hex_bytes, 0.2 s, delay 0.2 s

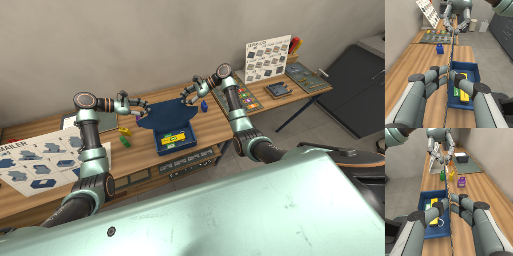R -47 494 462, -83 52 -17, -23 -3 97, 0, tips 0 -7 145, 12 7 146, -12 8 146. L -220 495 408, 78 52 34, 37 4 -93, 0, tips 0 7 145, 12 -7 146, -12 -7 146. Base. Camera 770, 0 86 51, 100 0 0

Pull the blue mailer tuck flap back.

7F97DD7FE7C47FC66CFFF8008008008008008008008008007F982E80485080898DFFF800800800800800800800800800800800800
